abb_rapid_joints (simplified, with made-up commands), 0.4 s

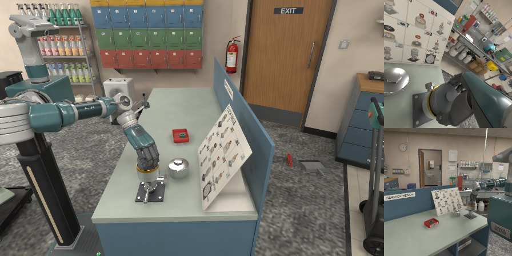R joints 118 56 -118 117 66 -85 101, 525 -239 169, -1 2 -100, 77 -64 -2, 69, tips 15 6 124, 21 90 126, 4 90 126, -12 84 121, -27 84 111. Torso joints 693. Base. Camera 699 -909 648, 0 89 -46, 100 0 -1
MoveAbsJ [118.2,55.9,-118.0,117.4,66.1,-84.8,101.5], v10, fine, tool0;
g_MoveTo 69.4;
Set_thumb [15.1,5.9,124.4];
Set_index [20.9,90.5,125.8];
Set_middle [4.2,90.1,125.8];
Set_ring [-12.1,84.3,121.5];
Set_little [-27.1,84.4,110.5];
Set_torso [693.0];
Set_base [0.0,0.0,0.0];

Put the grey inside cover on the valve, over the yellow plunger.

MoveAbsJ [118.0,55.7,-118.3,118.4,64.7,-85.3,102.8], v10, fine, tool0;
g_MoveTo 54.6;
Set_thumb [15.1,13.0,124.4];
Set_index [20.8,86.5,125.8];
Set_middle [4.2,87.1,125.8];
Set_ring [-12.2,84.1,121.5];
Set_little [-27.1,85.7,110.5];
